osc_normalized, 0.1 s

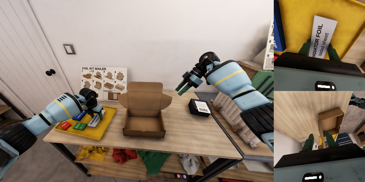R 632 -207 1086, -7 50 -86, -100 -2 7, 40. L 565 331 869, 0 -1 -100, -11 -99 1, 56. Base. Head 5 35. Camera 161 8 1404, 82 7 -57, 9 -100 0

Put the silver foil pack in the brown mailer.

[0.000, 0.000, 0.000, 0.000, 0.000, 0.000, 0.27, 0.000, -0.001, 0.060, 0.000, 0.000, 0.000, 0.17, 0.000, 0.000, 0.000, 0.000, 0.000]
